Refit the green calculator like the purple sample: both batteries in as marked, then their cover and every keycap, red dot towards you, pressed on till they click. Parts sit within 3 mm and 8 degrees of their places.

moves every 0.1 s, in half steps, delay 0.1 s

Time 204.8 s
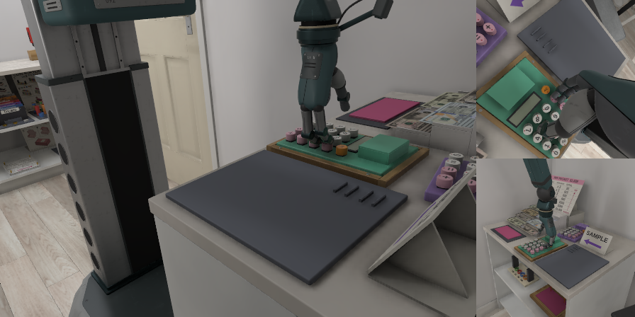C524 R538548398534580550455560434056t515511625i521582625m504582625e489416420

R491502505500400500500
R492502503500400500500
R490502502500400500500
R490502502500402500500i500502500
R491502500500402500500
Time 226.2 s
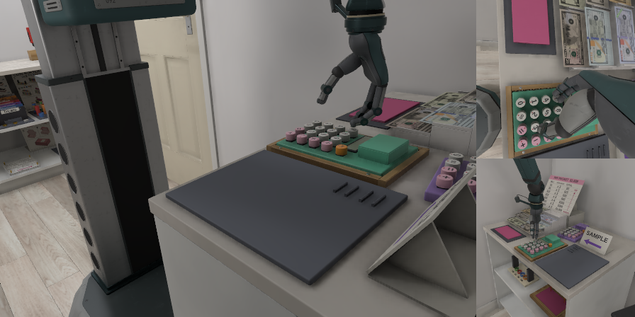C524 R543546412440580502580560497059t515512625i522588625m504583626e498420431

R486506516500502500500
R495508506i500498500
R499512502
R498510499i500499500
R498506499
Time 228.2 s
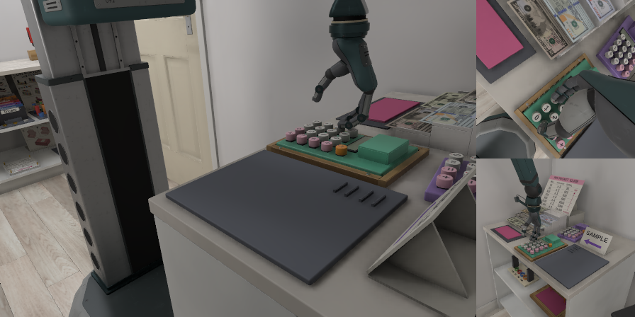C524 R542548418453581537564559451055t515512625i521580626m504582625e497419431

Ri501506500
Ri501506500
Ri501506499
Ri501507499
R499504502501504503500m500502500
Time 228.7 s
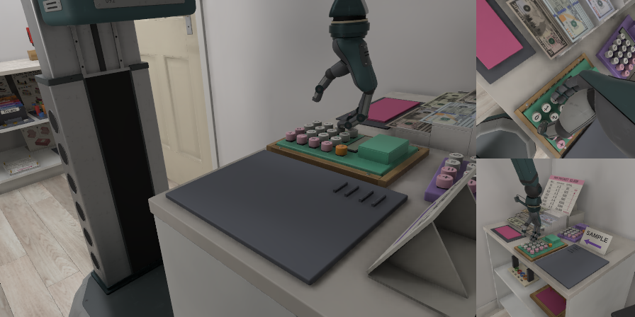C524 R542548417453581537564559451055t515512625i521582625m504582625e497419431

R499504502501510503500i500506500
R496512500
R493520501500504500500
R492520503
R492514503
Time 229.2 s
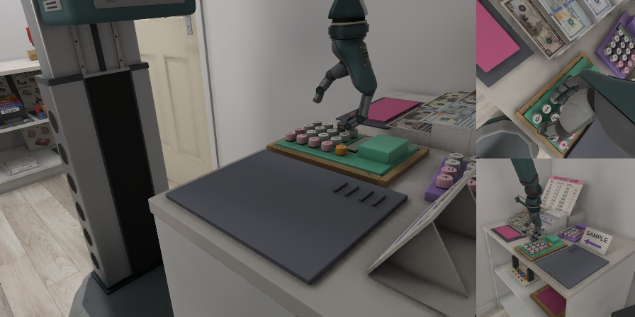C524 R543549417456581538562558447053t515512625i521580625m504580625e497419431

R495498502i500509501m500505501
R497482501502496505500
R495482496501480503500m500504501
R490490489501460503500i500501500m500499500
R483498484501438503500i500495500
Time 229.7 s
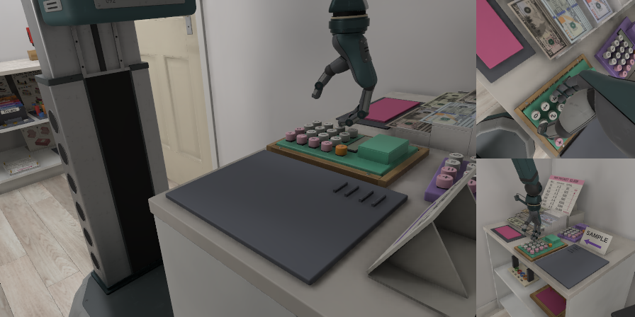C524 R542546417452580534566559454060t515512625i521588626m504585626e496417431

R482500481500424500500
R481500480500416500500i500496500m500499500
R481500478500418500500i500498500m500499500
R487500481500430500500
R490500484500444500500
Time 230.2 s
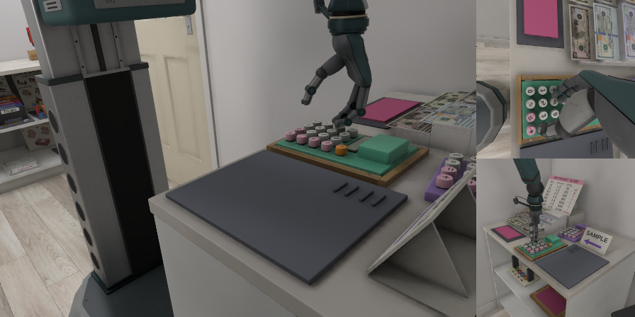C524 R536546410441580493580560509056t515512625i521583626m504583626e496417430

R493504492500468500500
R497508497
R500512500
R500512500
hold
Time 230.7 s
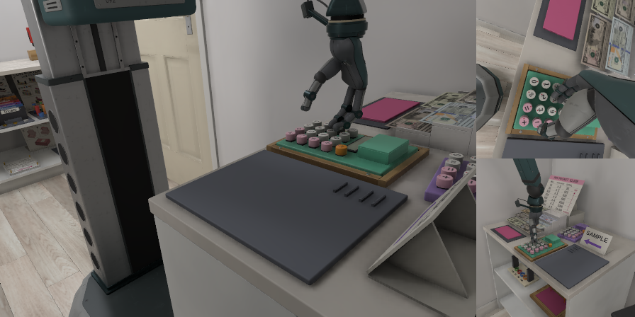C524 R536548408442580484578560520055t515512625i521581625m504582625e496418429

R497504501500504500500
R497504503502524501500
R498504505502550501500i500502500
R499502506502572501500
R501502507502586501500i500503500
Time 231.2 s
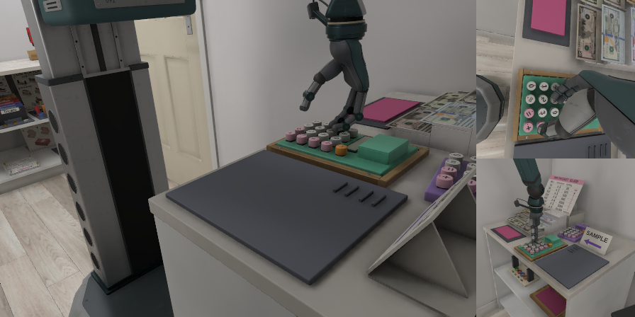C524 R536548410440580502580560496054t515512625i521580625m504581625e496418429

R501502507502594501500i500504500m501502500
R503502508500594500500
R504504506500582500500
R503504503500566500500i500504500
R501504503502540501500
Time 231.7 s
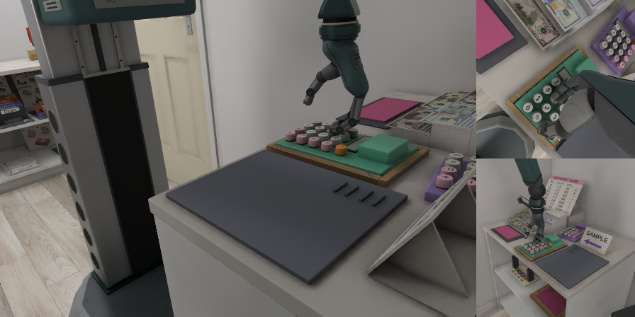C524 R537548413458580542557559444055t515512625i521581625m505582625e495417428

Ri500505500m499502501
hold
hold
Ri500505500
hold
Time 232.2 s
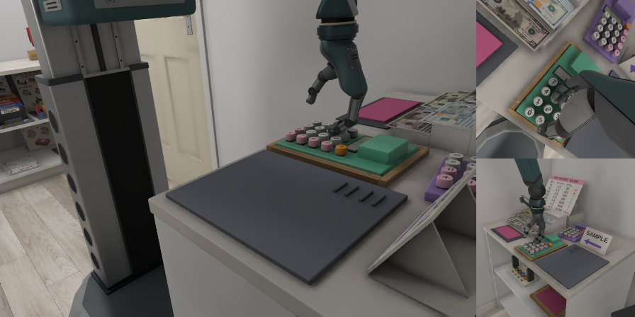C524 R538548413461580545553559440055t515512625i521581625m504582625e494417428

R500504500502514501500i500505500
R502504501502534501500
R502504501502538501500i500506500
hold
R499504502502508501500
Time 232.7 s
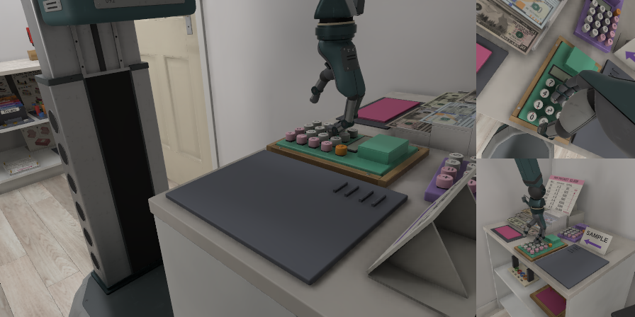C524 R539548414470580552541560431055t515512625i521581625m504582625e494417427

hold
Ri501506500
hold
R497508501
R495518502
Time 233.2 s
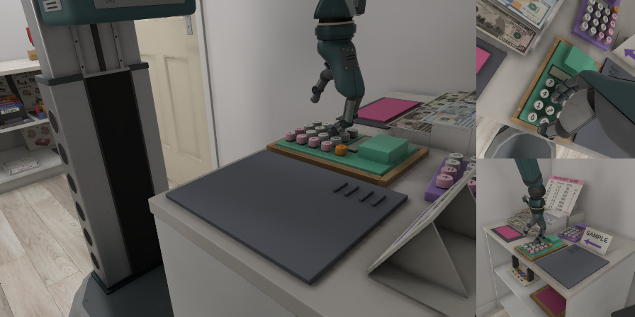C524 R539548414471580552540560430055t515512625i521582625m504582625e494417427

R492520503
R491518505i501507501
R494506504i501509501m500505501
R497488503m499506501
R499482502503516503500i500510501
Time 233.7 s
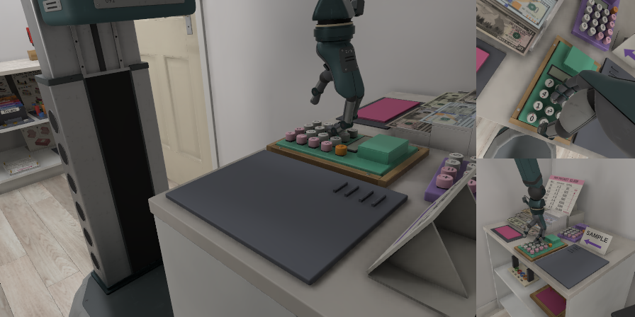C524 R538549413471581552541559430055t515512625i522581625m504582625e494417427

R503486497501542503500m500501500
R502494495502570501500i499497500m500498500
R501498494500588500500i499493500
R500500491500598500500
R501500489500602500500
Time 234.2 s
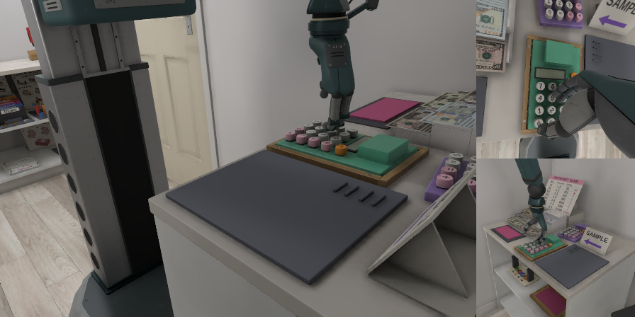C524 R540546413501580560499560420057t515512625i521585626m504583626e492414427

R501500489500602500500i500498499
R500500487500602500500i500499499
R498500486500602500500
R496500485500600500500
R494500484500602500500
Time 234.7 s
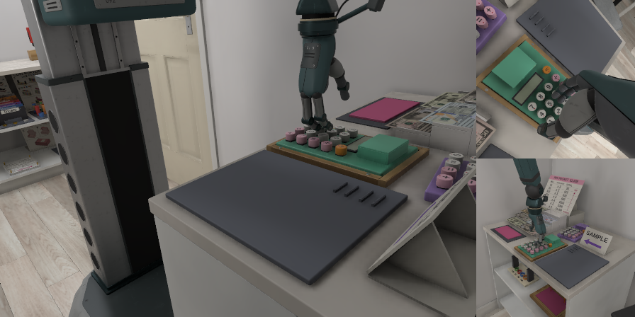C524 R542546408552580531432560458056t515512625i521582625m504583626e491412428

R492500483500602500500
R492500483500594500500
R493500486500582500500
R495502491500558500500
R497508497500530500500
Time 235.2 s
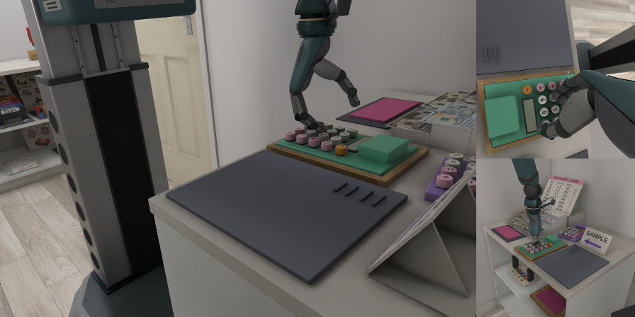C524 R540546403559579487422561516056t515512625i521582625m504583626e492411429

R499512497
R498512499
R498508499
hold
R501504503500484500500
